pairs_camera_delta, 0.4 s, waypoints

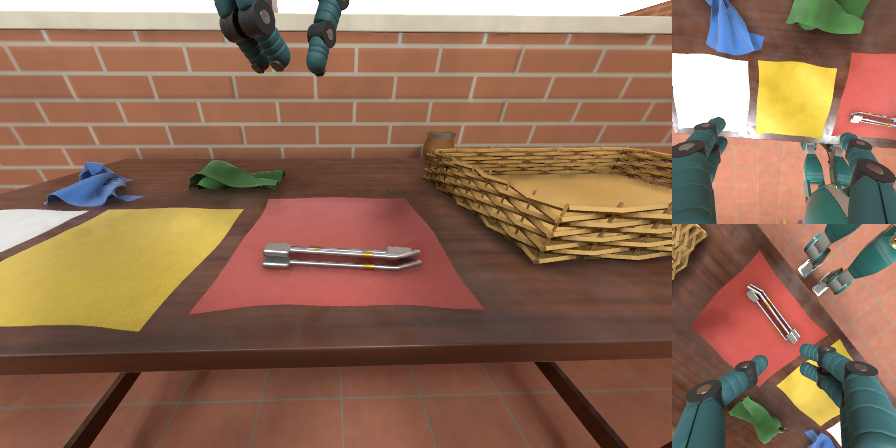R -34 -139 178, 0 87 48, -62 38 -69, 34, tips 0 -26 145, 12 25 147, -12 25 147. L -329 -215 187, 0 88 48, 100 -3 4, 126, tips 0 72 147, 12 -72 147, -12 -72 147. Base. Head 0 29. Camera 177, 0 -88 -48

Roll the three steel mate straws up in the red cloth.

R: position x=+26 y=+9 z=-2 rotation rx=-0.1 ry=-5.4 rz=-3.0 grip=-1 thumb thumb_x=+0 thumb_y=+1 thumb_z=+0 index index_x=+0 index_y=+0 index_z=+0 middle middle_x=+0 middle_y=+0 middle_z=+0 | L: position x=+47 y=+16 z=-6 rotation rx=-0.1 ry=-12.2 rz=-7.1 grip=-19 thumb thumb_x=+0 thumb_y=-12 thumb_z=+2 index index_x=+0 index_y=+11 index_z=+2 middle middle_x=+0 middle_y=+11 middle_z=+2 | base forward=+0 left=+0 turn_left=+0.0
